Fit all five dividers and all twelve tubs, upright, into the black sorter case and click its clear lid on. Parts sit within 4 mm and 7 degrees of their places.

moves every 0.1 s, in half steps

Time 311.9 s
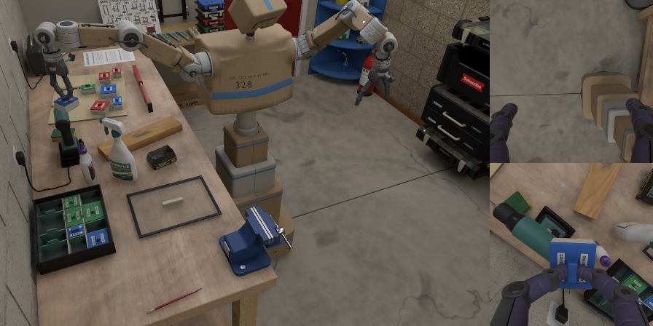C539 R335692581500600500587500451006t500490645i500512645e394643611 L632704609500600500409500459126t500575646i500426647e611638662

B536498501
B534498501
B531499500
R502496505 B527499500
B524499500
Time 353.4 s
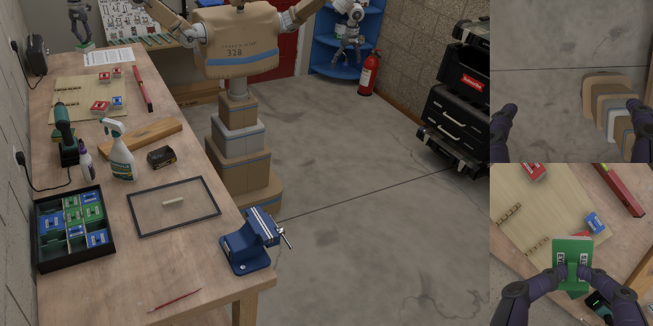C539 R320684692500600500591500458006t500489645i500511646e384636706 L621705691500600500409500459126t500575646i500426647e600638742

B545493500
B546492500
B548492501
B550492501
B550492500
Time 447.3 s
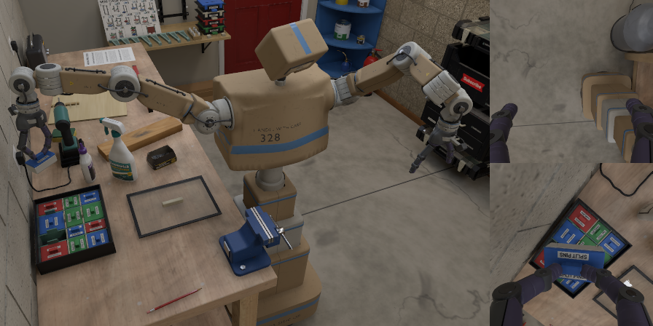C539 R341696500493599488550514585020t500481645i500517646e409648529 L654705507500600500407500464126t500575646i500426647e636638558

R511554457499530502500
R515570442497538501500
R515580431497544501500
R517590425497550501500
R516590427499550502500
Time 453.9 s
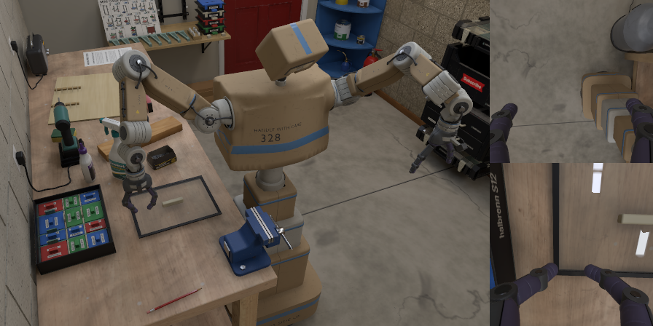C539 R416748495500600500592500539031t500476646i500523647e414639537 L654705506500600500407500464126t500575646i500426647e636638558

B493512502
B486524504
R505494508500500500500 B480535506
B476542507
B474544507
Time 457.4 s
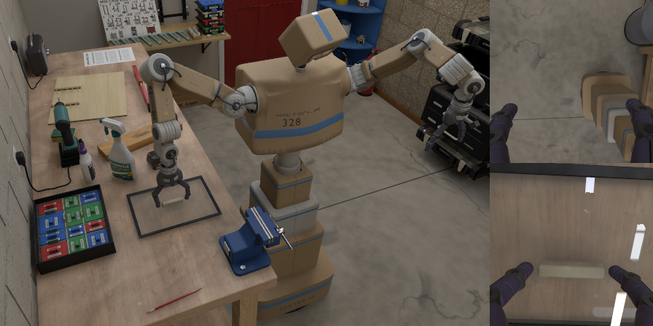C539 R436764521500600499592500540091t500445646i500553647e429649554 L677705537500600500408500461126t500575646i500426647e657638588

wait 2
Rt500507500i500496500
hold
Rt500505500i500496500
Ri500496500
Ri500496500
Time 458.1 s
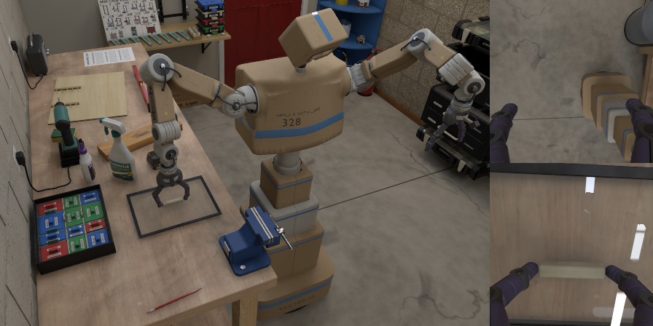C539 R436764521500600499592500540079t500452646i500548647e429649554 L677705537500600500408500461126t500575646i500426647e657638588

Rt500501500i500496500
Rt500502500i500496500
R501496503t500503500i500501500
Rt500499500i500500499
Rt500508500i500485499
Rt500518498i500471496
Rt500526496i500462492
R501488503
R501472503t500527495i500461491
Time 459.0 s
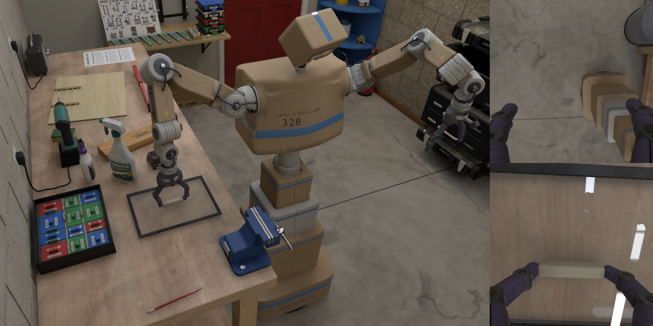C539 R436764521500600500592500540074t500454646i500545646e430649555 L677705537500600500408500461126t500575646i500426647e657638588

R501448503
R501422503t500527495
R498414499e527458536
R492424493e511480534
R476444478500502500500e494508517
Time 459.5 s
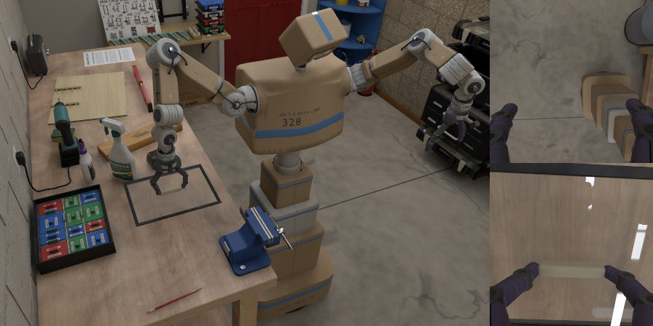C539 R436747520500600499592500540073t500455646i500545646e434640563 L677705537500600500408500461126t500575646i500426647e657638588

R459466460500504500500e488520487
R450480450500514500500
R452488450500528500500
R454490451500548500500
R451490448499566502500
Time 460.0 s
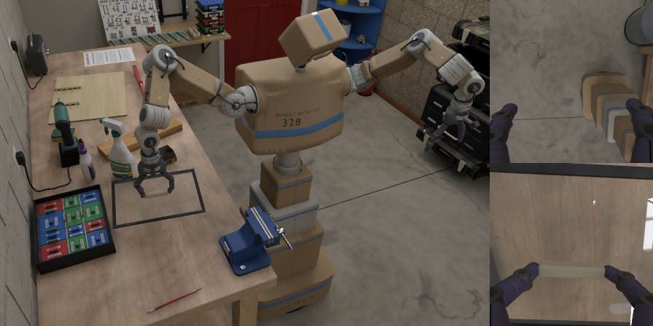C539 R424743508501600500598499521073t500455646i500545646e432645557 L677705537500600500408500461126t500575646i500426647e657638588

R449490447499572502500
R450490450499568502500
R459490460499556502500
R472490471499542502500
R485492484497526501500
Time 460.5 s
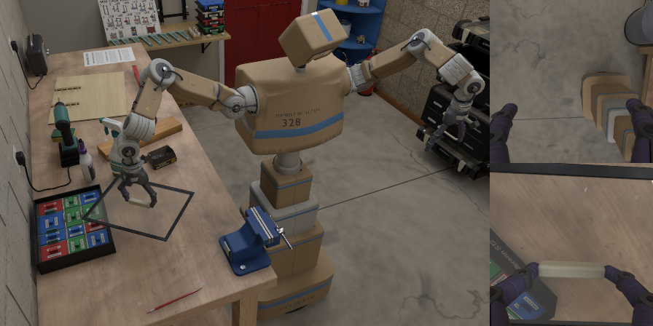C539 R413741495500600501595500468073t500455646i500545646e432651545 L677705537500600500408500461126t500575646i500426647e657638588

R493494495497512501500
hold
hold
hold
B500496500
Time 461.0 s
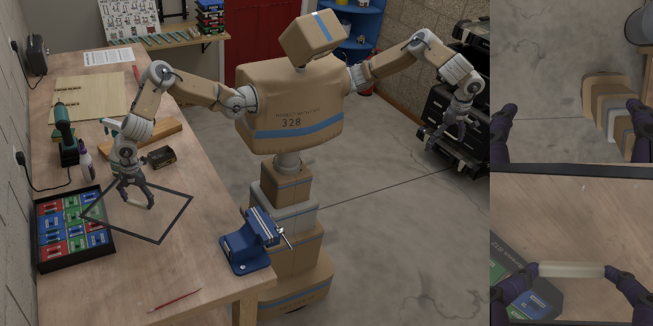C539 R412741494500600500593500463073t500455646i500545646e431651545 L677705537500600500408500461126t500575646i500426647e657638588

B502484500
B505468501
B507457501
B507457501
B505466500
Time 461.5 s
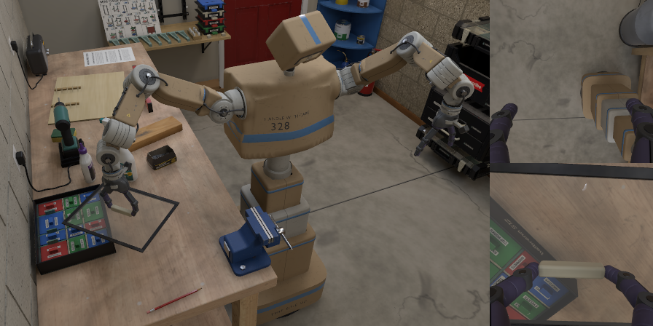C539 R399742485500600500593500464073t500455646i500545646e418652536 L663704528500600500408500460126t500575646i500426647e643638580

B503482500
hold
hold
hold
hold
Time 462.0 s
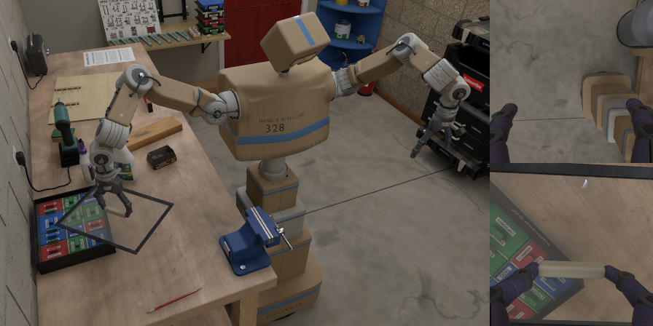C539 R397740484499600499593500464073t500455646i500545646e415651534 L661705527499600500408499460126t500575646i500426647e640638578

hold
R499496502
hold
hold
hold
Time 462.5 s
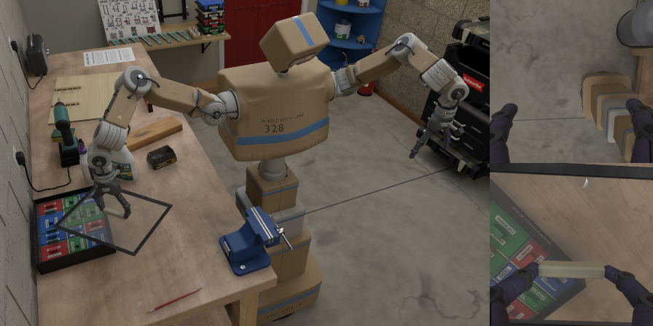C539 R396741483500600500593500464073t500455646i500545646e415651534 L660705527500600500408500460126t500575646i500426647e640638578

hold
R485496505500510500500
R467496509500520500500
R444500514500534500500
R424502517500546500500
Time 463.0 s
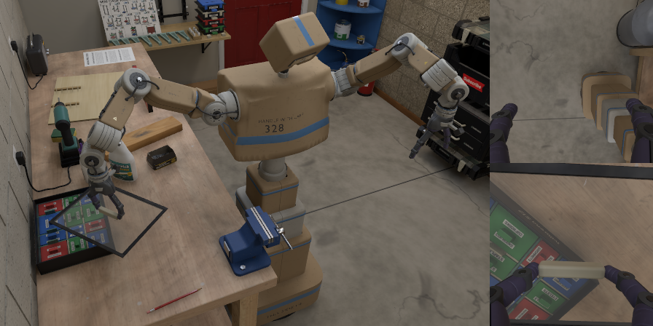C539 R389742484500600500587500451073t500455646i500545646e414653533 L660705526500600500408500460126t500575646i500426647e640638578

R403504520499558502500
R390504521499566502500
R394504521499564502500
R408504519499556502500
R431500515499540504500
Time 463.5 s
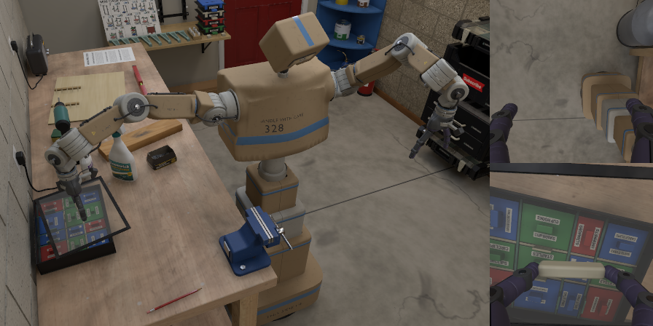C539 R364744488501600500551500414073t500455646i500545646e413667521 L660705526500600500408500460126t500575646i500426647e640638578

R453498513499528504500
R476496508
hold
hold
hold
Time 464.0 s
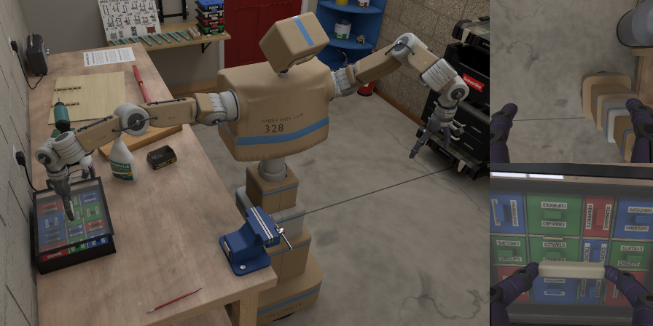C539 R357744489499600499540500408073t500455646i500545646e413673519 L660705526500600500408500460126t500575646i500426647e640638578

hold
R496508499501502496500
R491520497503502492500
R493524502
R497518503
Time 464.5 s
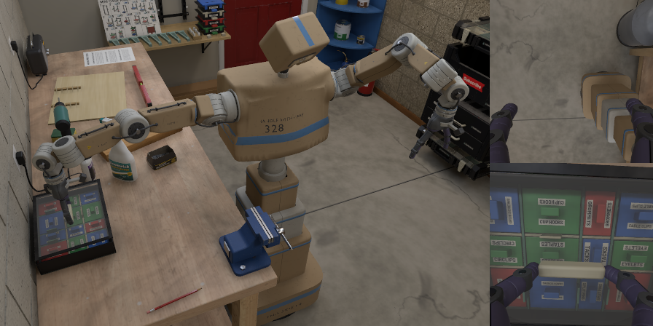C539 R356748488502600501540500408073t500455646i500545646e412679518 L660705526500600500408500460126t500575646i500426647e640638578

R499508502
R497500501
R499498502499500504500
R501502504498500506500
R505502504
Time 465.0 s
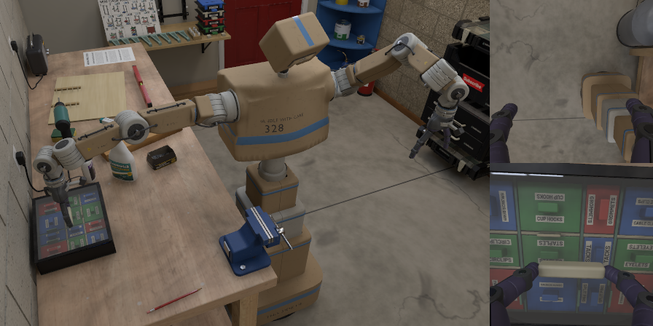C539 R355751488501600500540500408073t500455646i500545646e412680519 L660705527500600500408500460126t500575646i500426647e640638578

R505500504499500504500
hold
hold
hold
R503502503
R503508503
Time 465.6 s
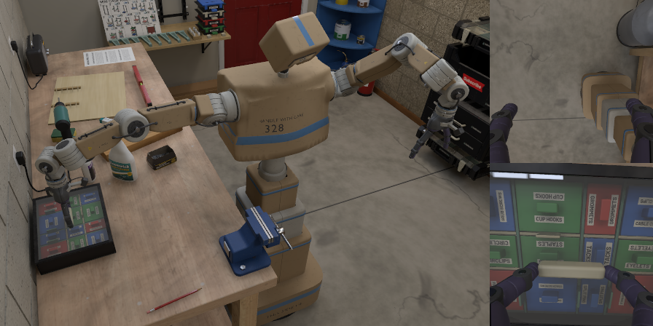C539 R355751488499600500540500408073t500455646i500545646e412679519 L660705526500600500408500460126t500575646i500426647e640638578

R502514505
R502518505
R502518505
hold
R502510505
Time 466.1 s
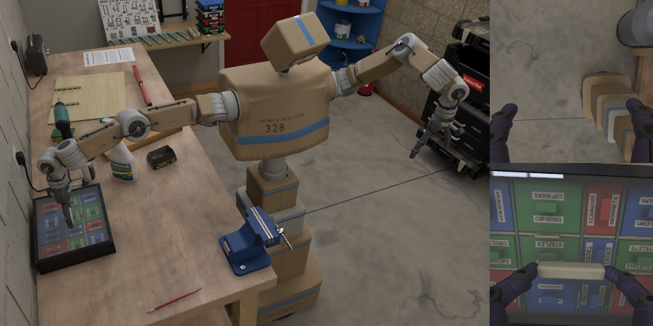C539 R356752488498600499540500408073t500454645i500544646e412679519 L660705527500600500408500460126t500575646i500426647e640638578

R502502505
R501494504
R501488504
R502486505
hold
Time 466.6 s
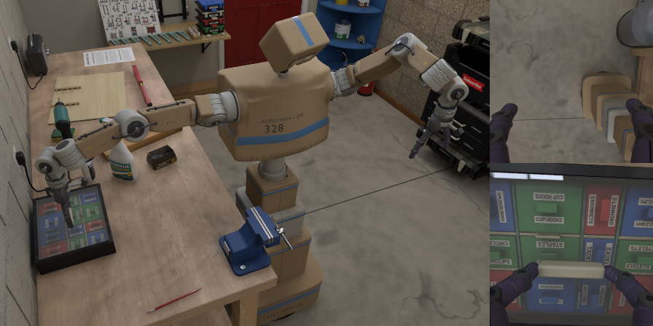C539 R355751488500600500540500408073t500455646i500545646e412679519 L660705526500600500408500460126t500575646i500426647e640638578

R503488503
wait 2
R503490503t500520498i500470495
Rt500507500i500489500
Rt500499500i500501500
Rt500497500i500503500
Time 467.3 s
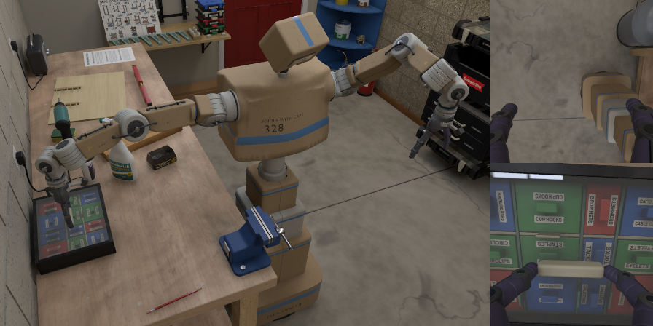C539 R355751488499600500540500408077t500452646i500546647e412678519 L660705526500600500408500460126t500575646i500426647e640638578

Rt500496500i500505500
Rt500484500i500517500
Rt500486500i500514500
Rt500492500
hold
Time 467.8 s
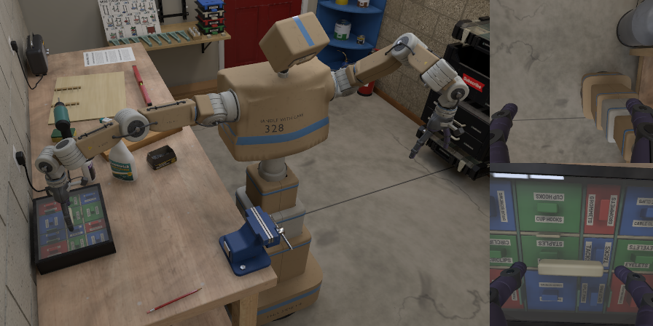C539 R355751488499600500540500408107t500438646i500561647e412678519 L660705526500600500408500460126t500575646i500426647e640638578

hold
Rt500501500
hold
R502494505
R502482505
R503466503
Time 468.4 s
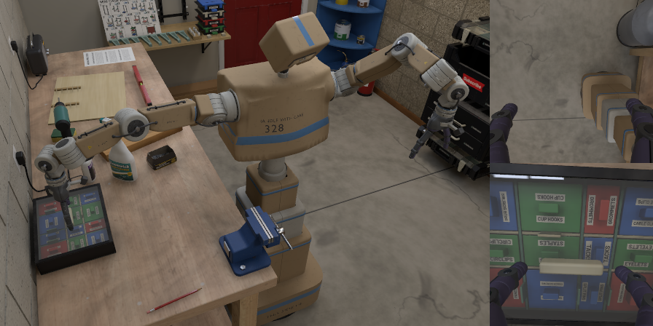C539 R355749488499600500540500408106t500439646i500561647e412678519 L660705526500600500408500460126t500575646i500426647e640638578

R505444504
R510428508
R524420515
R542418526
R560414535
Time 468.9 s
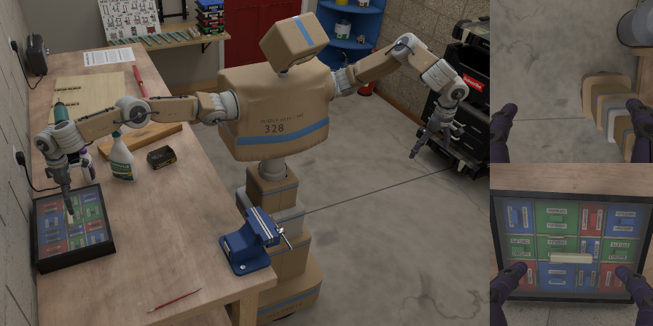C539 R360731491499600499540500408106t500439646i500561647e415667519 L660705526500600500408500460126t500575646i500426647e640638578

R570410543e517396553
R566418541e519402564
R556430540e523420560
R542450530e524444539
R529466519e520462520
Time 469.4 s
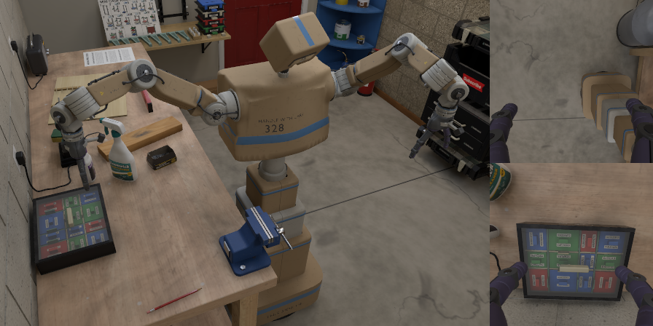C539 R373714499498600499540500408106t500439646i500561647e419645535 L660705527500600500408500460126t500575646i500426647e640638578

R516482510
hold
hold
hold
hold
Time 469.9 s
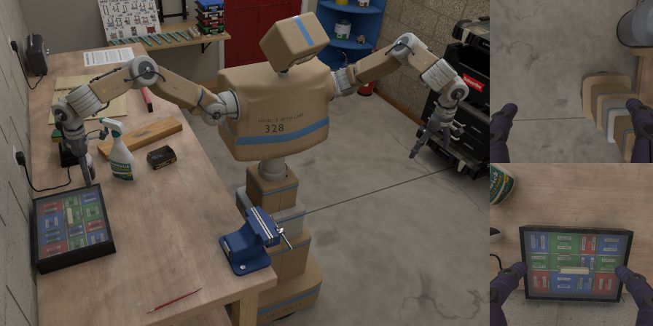C539 R375713500499600500540500408106t500439646i500561647e420642536 L660705526500600500408500460126t500575646i500426647e640638578

hold
hold
hold
hold
hold
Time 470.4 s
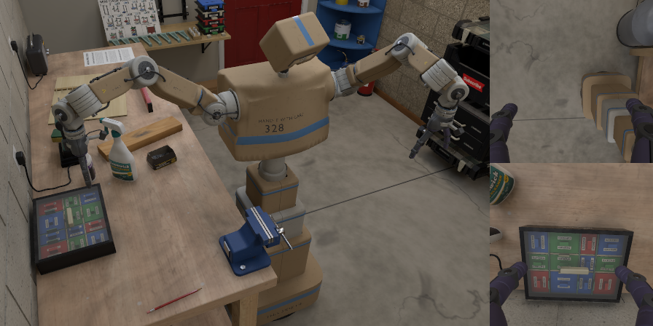C539 R375713500499600500540500408106t500439646i500561647e420642536 L660705526500600500408500460126t500575646i500426647e640638578

done
